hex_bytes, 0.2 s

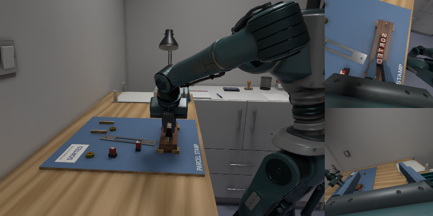R 295 45 1153, -100 7 -1, -1 4 100, 110. L 24 293 747, 3 88 48, 100 0 -7, 15. Base. Camera 363, 0 29 96, 100 -1 0

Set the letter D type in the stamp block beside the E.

8008008008008008000007F080681E800800800E6E800800800
